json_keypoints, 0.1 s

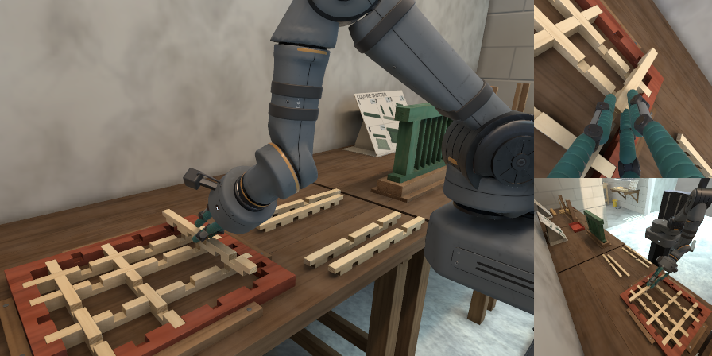R 518 333 72, 78 -2 -63, 63 0 78, 21. Base. Camera -51 684 397, 70 -64 -31, -67 -74 1
{"arm": {"points": [424.5, 335.1, 147.7, 504.7, 333.3, 56.2, 530.6, 333.1, 88.0]}, "base": [0.0, 0.0, 0.000]}

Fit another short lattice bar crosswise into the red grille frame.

{"arm": {"points": [424.5, 336.3, 140.7, 508.5, 335.2, 53.7, 526.9, 335.2, 76.5]}}
